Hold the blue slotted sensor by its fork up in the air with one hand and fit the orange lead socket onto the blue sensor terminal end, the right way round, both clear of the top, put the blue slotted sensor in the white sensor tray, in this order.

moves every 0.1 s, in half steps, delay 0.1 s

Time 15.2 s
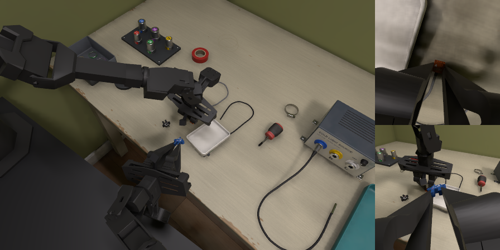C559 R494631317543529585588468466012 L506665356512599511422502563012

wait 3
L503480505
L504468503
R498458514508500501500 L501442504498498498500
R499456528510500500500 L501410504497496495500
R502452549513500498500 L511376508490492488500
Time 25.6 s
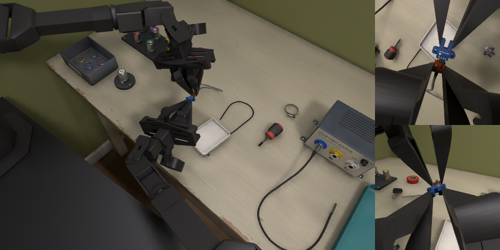C559 R501627346548514586583463459012 L506627353533590473416541535013

hold
hold
R618482543504522503500 L512444360492524488500
R622482544 L517444365496524487500
R624484544503524505500 L521446370501524484500
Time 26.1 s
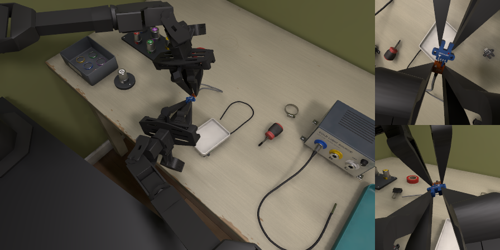C559 R501627346548514586583463459012 L506627353533590472416542535013

R626484544 L523446370503526484500
R629486543503524505500 L523446370505526483500
R628484545503524505500 L521444368505528485500
R631486543503524505500 L522444364
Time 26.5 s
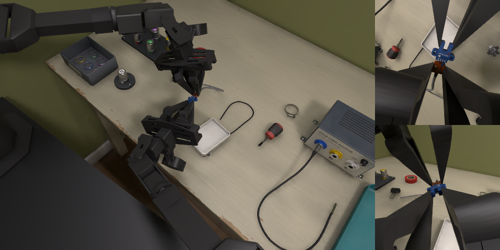C559 R503627346549515586583463459012 L507627353535590475417543536012

R633486543503524505500 L518442359500528486500
R634486544 L519440355
R638486544503526505500 L518440351496526487500
L514440350494526489500
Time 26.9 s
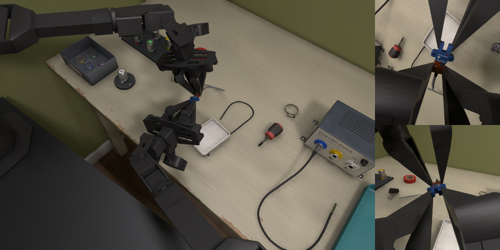C559 R504628346550515585583464458012 L508628353537590478419543539012

L514440348
hold
hold
R639486542 L513440344492528490500
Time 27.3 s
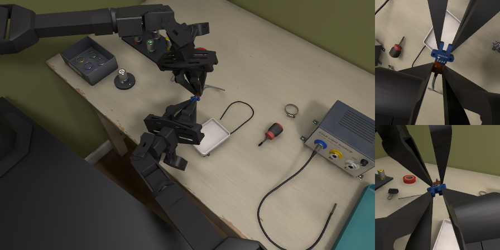C559 R504628347550516585583464458012 L508628353537590478419543539012

R639486542 L511440342
R638486544504526503500 L511440342
R642486545 L510440339490528490500
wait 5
R617486539504522503500 L509446368492522490500
R590486532504516503500 L508450398493516491500
R561484525504512503500 L508454430495512491500
R532482516504506501500 L507456461497506491500
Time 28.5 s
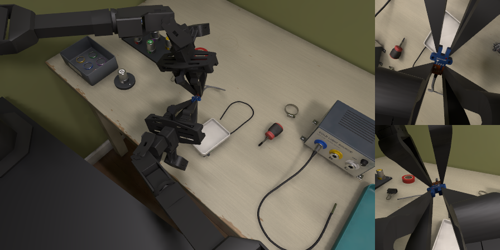C559 R505628347551516585583464457012 L509628352537590478419544540012

R508480510504502501500 L504460487499502492500
R489480502506498501500 L501462506501498492500
R486480502 L500464510
R484480501506498503500
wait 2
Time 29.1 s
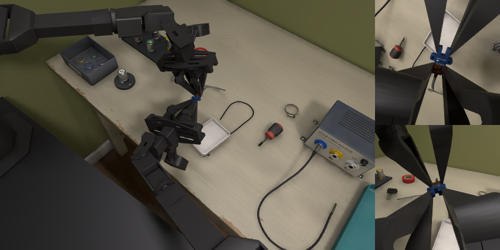C559 R505628347551516585583463457012 L508628353537590478419543540012

R486478500
L503462509
hold
hold
R498470502506500503500
hold
hold
hold
R498470502506500503512
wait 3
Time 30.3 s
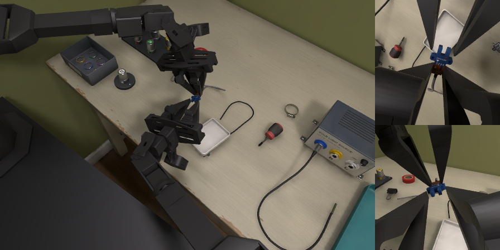C559 R505628347551516585583463457024 L508628353537590478419543539012

hold
R489472492
R477472482506498503500
R464466463503498505500
R450458447503496509500 L504464501
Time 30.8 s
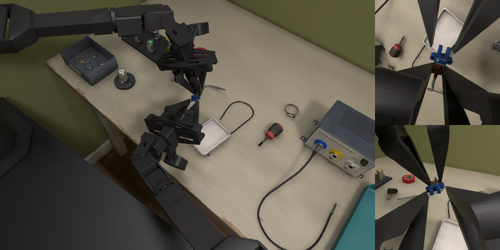C559 R504628346551516585583464457024 L508628354538590478419543539012

R437438430499496520500 L509468497505502495500
R427418420496494532500 L516478491508506499500
R424412414493492539500 L529500475517516509500
R426414412491492541500 L538536458525524521500
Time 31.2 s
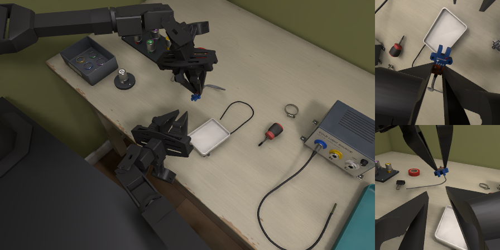C559 R496628337548522585586467460024 L509627354537590479419543540012

R438426424492492537500 L539568442534530528500
R452436439493492531500 L533584437537530531500
R469444456496494524500 L526584444532524524500
R481450468499496518500 L517574458526516517500
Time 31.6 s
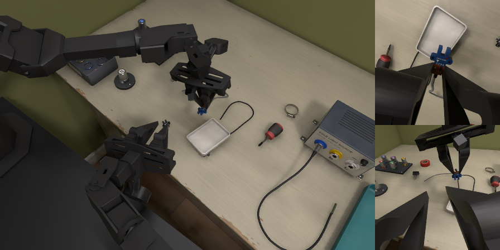C559 R485621325539536584592480466024 L514638347521597489421523556012

R489454482 L512554478
L508536491
R497458495 L509518497505500497500
L507512497
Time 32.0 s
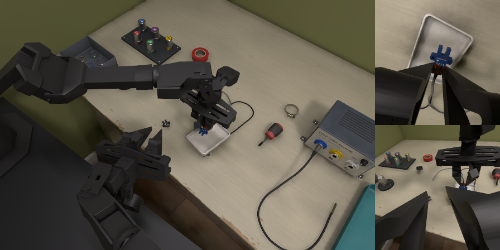C559 R483620321536541584593484467024 L515650341511599498423510564012

hold
L505498495
hold
hold
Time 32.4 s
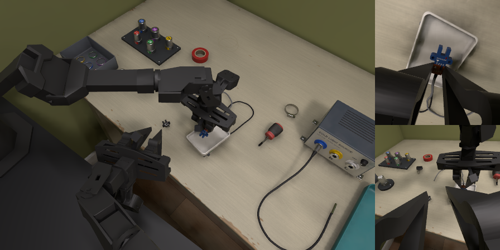C559 R483620321536541584593484467024 L515653341511599499423510563012

hold
L503504496
L503516494
L505528495500500498500
L507532495
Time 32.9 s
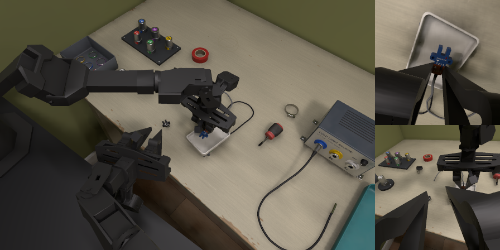C559 R483620321536541584593484467024 L515655341512599499423510563012

L507530495
L507524495
L507516495
L505512495
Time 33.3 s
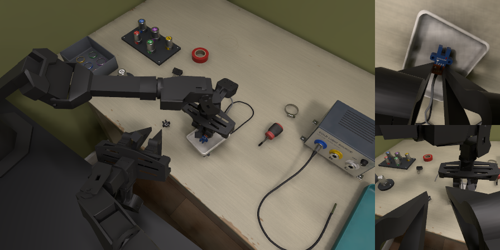C559 R483620321536541584593484467024 L516661340511599499423509563012

L505504497
hold
hold
L510472502501500494500
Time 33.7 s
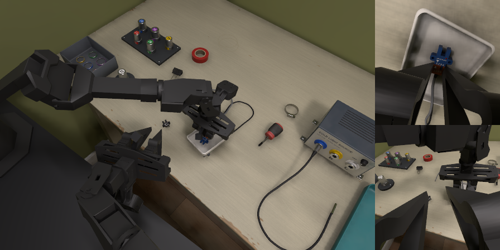C559 R483620321536541584593484467024 L516662340512599499423510563012

hold
hold
hold
L510472502501500494510
L510472502501500494509
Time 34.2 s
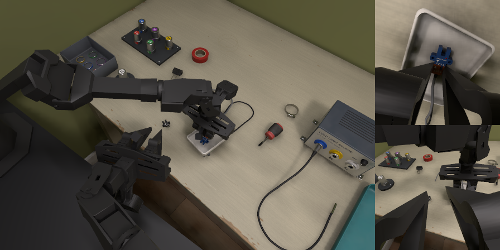C559 R483620321536541584593484467024 L516662340512599499423510563012

hold
hold
hold
L504480499501500496500
L501486496500500498500
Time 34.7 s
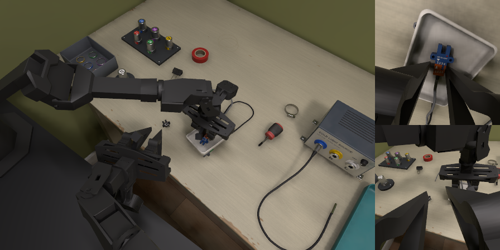C559 R483620321536541584593484467024 L516662340512599499423510563021

L499474494500500500500
L499452494
L496420501
L498384510
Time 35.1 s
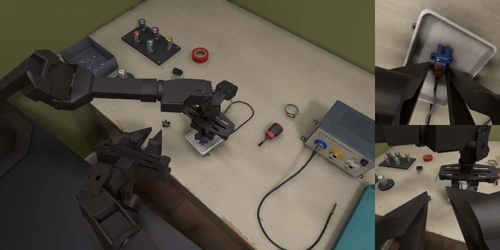C559 R483620321536541584593484467024 L515662340510600499423508563021

L497354520
L495332530
L492340535
L492362535
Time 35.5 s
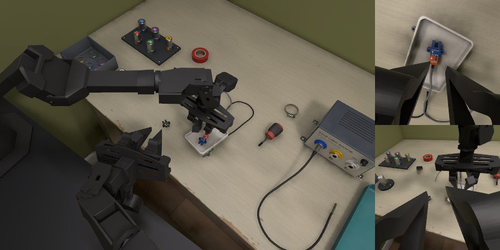C559 R483620321536541584593484467024 L512652341506600498423506564021

L495388528
L499408518
L502424511
hold
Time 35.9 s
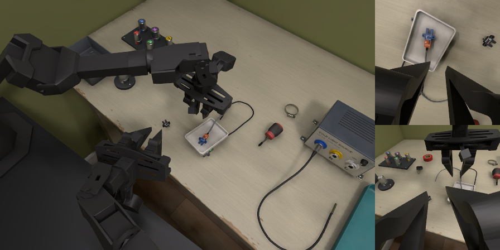C559 R483620321536541584593484467024 L510641346507600498423506563021

L508438503
hold
hold
hold
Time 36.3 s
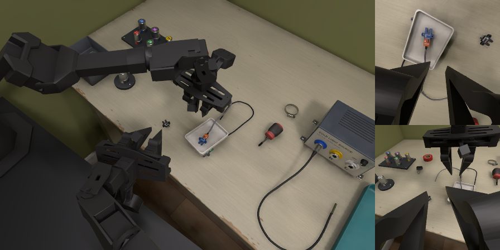C559 R483620321536541584593484467024 L510640346507600498423506563021

hold
hold
hold
hold
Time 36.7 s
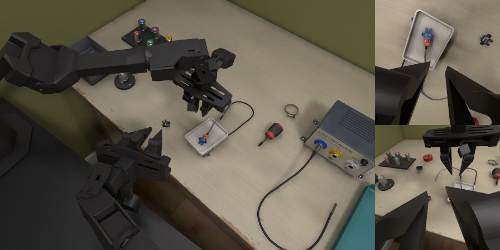C559 R483620321536541584593484467024 L510640346507600498423506563021

hold
hold
hold
hold
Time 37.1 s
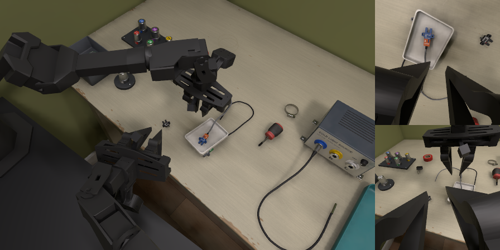C559 R483620321536541584593484467024 L510640346507600498423506563021

done
